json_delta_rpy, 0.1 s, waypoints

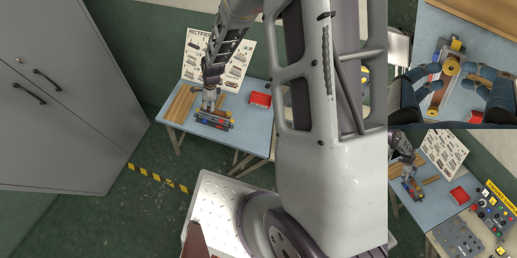R 650 286 917, 0 0 -100, 95 32 0, 34, tips 18 -25 130, 18 25 131, -18 24 131, -18 -24 130. Camera 187 210 1502, 46 15 -88, 31 -95 0

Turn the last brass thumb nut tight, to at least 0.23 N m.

{"arm": {"position": {"x": 7.3, "y": 6.7, "z": 0.0}, "rotation": {"roll": 0.0, "pitch": 0.0, "yaw": 29.0}, "thumb": {"thumb_x": -0.3, "thumb_y": -0.2, "thumb_z": -0.1}, "index": {"index_x": 0.0, "index_y": 0.4, "index_z": 0.4}, "middle": {"middle_x": 0.0, "middle_y": 0.2, "middle_z": 0.1}, "ring": {"ring_x": 0.0, "ring_y": -0.3, "ring_z": 0.1}}}
